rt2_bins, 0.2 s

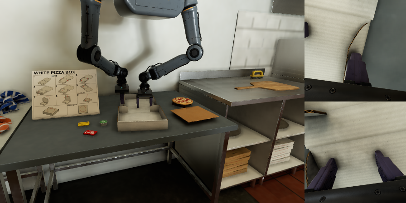R 211 -98 15, 0 0 -100, 37 93 0, 80. L 302 32 39, 0 0 -100, 38 93 0, 0. Base. Camera -891 493 461, 82 -49 -31, -50 -86 2

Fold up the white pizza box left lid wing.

0 128 128 128 128 128 128 37 126 123 120 128 128 128 255 128 128 128
